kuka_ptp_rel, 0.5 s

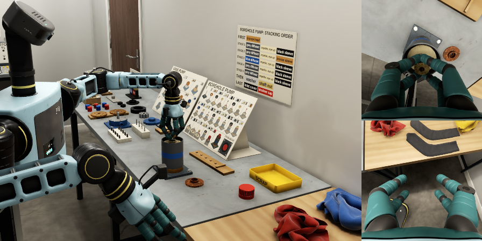R joints 83 96 -75 127 -93 57 -76, 476 -329 240, 60 22 -77, 34 -94 0, 56, tips 19 -36 131, 19 36 131, -19 36 131, -19 -36 131. L joints 66 88 -63 99 -90 93 -23, 413 482 159, 0 0 -100, 84 -55 0, 0, tips 20 3 128, 19 -7 130, -19 -6 129, -19 4 130. Torso joints 699. Base. Camera 549 -1050 708, -6 95 -30, 100 7 0

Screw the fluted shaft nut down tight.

R: PTP_REL {A1 -0.02, A2 -0.03, A3 -0.02, A4 -0.08, A5 0.02, A6 -0.03, A7 -0.06}
R: GRIP(57.0)
L: PTP_REL {A1 -1.76, A2 -0.36, A3 1.89, A4 -0.25, A5 -0.10, A6 0.30, A7 -56.03}
L: SET_thumb({thumb_x 0.9, thumb_y 10.5, thumb_z 7.8})
L: SET_index({index_x 0.0, index_y -17.3, index_z 14.5})
L: SET_middle({middle_x 0.0, middle_y -16.7, middle_z 14.4})
L: SET_ring({ring_x 0.0, ring_y 17.5, ring_z 15.0})
